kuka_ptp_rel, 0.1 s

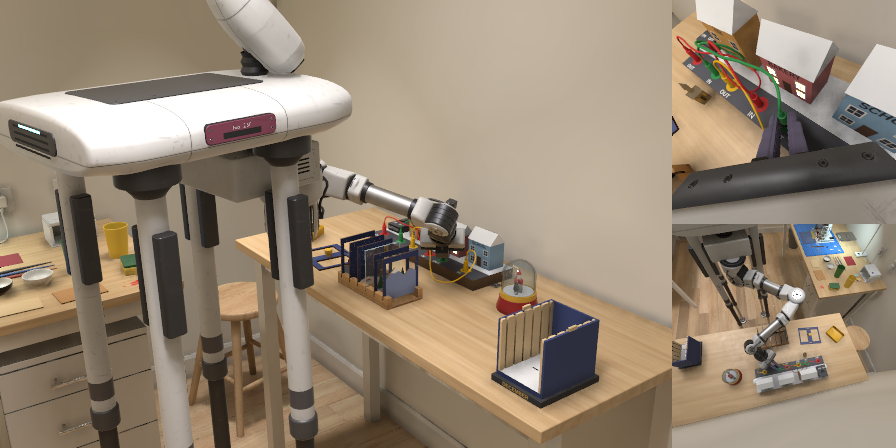R joints -51 90 105 120 143 94 -111, 779 43 57, 59 46 -67, 62 -79 0, 11. Torso joints 621. Base. Camera -664 -1158 787, 63 71 -33, 74 -67 -3

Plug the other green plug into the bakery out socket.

PTP_REL {A1 0.19, A2 -0.31, A3 0.43, A4 -0.30, A5 0.39, A6 -0.17, A7 -0.18}
GRIP(0.0)
